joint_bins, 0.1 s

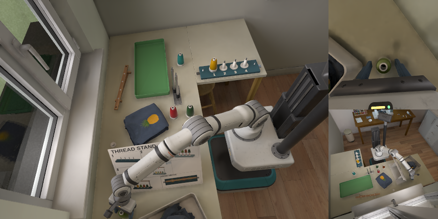R joints -26 54 56 18 51 -45, 737 393 858, 20 37 -91, 88 -47 0, 65. Torso joints 374. Base. Camera 439 497 1907, 6 -52 -85, -99 7 -11

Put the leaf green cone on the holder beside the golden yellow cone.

128 128 128 128 128 128 92 128 128 128 128
